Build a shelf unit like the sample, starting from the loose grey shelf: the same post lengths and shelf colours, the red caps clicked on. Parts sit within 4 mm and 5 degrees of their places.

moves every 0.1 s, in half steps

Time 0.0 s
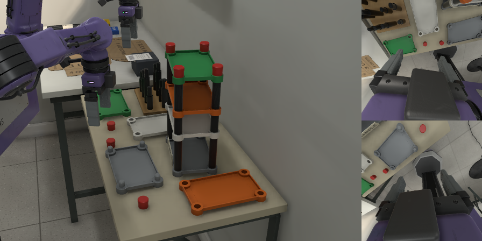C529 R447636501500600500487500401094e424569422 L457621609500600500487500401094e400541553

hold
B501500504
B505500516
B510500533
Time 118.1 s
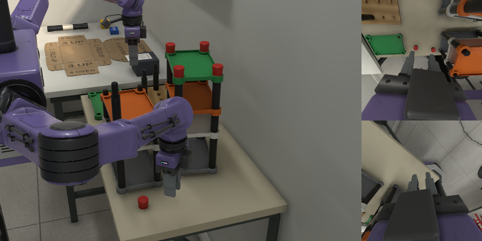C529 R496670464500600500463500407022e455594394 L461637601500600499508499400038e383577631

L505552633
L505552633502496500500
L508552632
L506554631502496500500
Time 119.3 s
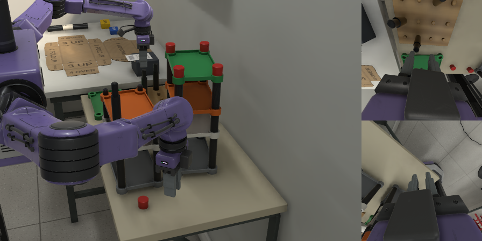C529 R496670464500600500463500407022e455594394 L464664663499600499513499401038e386595637

L503514525
hold
hold
hold
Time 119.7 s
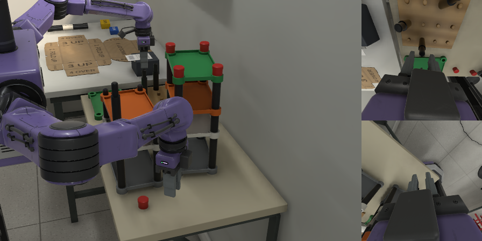C529 R496670464500600500463500407022e455594394 L464666668500600500513500401038e387596637

L500516500
L500532498
L498546498
L500548500
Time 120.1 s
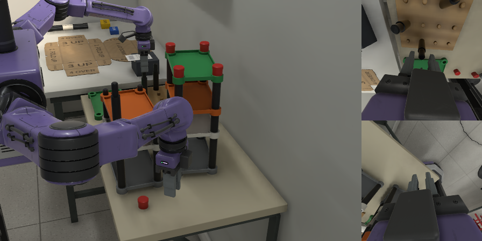C529 R496670464500600500463500407022e455594394 L464672667500600500513500401038e388597637

L500544500
L500536500
L500522500
hold
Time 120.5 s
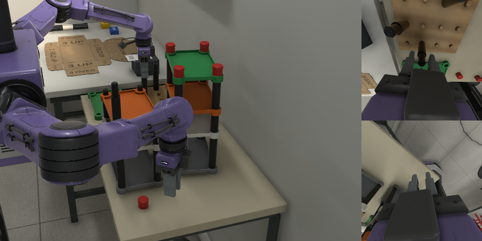C529 R496670464500600500463500407022e455594394 L464677667500600500513500401038e389598637

L500502500
L500500500500500500462
hold
hold
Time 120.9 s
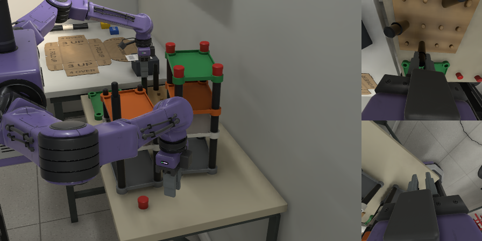C529 R496670464500600500463500407022e455594394 L464678667500600500513500401017e390598637

hold
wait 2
L500476500
L500452498
L500428488e482484501
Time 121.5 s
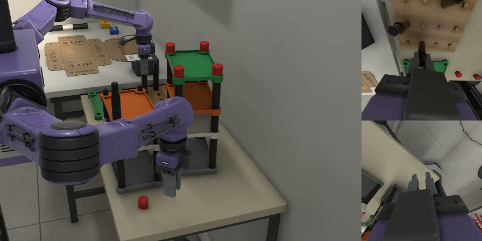C529 R496670464500600500463500407022e455594394 L464673667500600500513500401017e389597637

L501418472
L506410448
L510406425
L514410405
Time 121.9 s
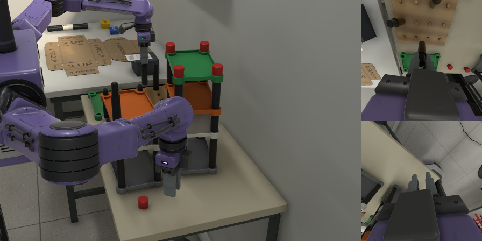C529 R496670464500600500463500407022e455594394 L465658658501600500513500401017e385593637

L514414393
L513422386e498462487
L514426385e503462486
L514432381e509462483
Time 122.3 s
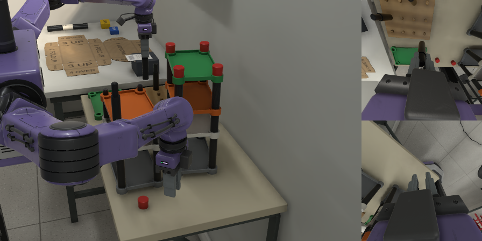C529 R496670464500600500463500407022e455594394 L468644639500600500513500401017e384586635

L515434379
L515436377
L516438375
L516440375e529448465
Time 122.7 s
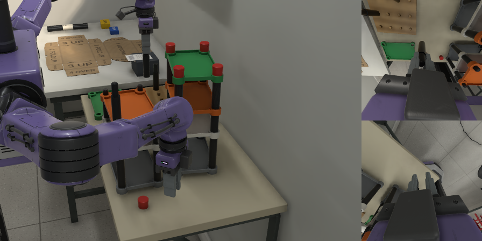C529 R496670464500600500463500407022e455594394 L471633618500600501513500401017e387578630

L516444375e534448460
L517446375e537450456
L518448373e538448450
L516450371e539450444
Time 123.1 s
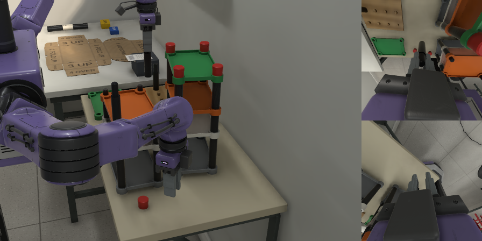C529 R496670464500600500463500407022e455594394 L474624596500600500514500401017e393568623

L516452371e540450440
L516454371e540454436
L516454371e544456431
L516458371e542462427
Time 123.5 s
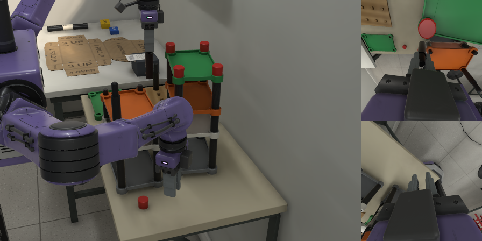C529 R496670464500600500463500407022e455594394 L477615574500600500514500401017e400560612

L517460369e543466423
L517462369e542470418
L517466367e543474414
L517470367e543480410
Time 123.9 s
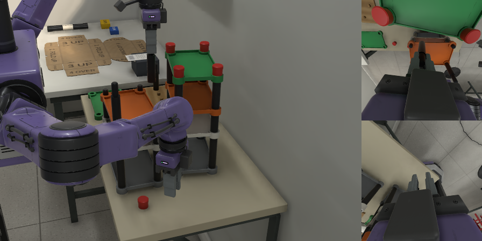C529 R496670464500600500463500407022e455594394 L479609551500600500514500401017e408554598

L517476367e542488408
L517484367e542496406
L517492369e540502406
L516506385
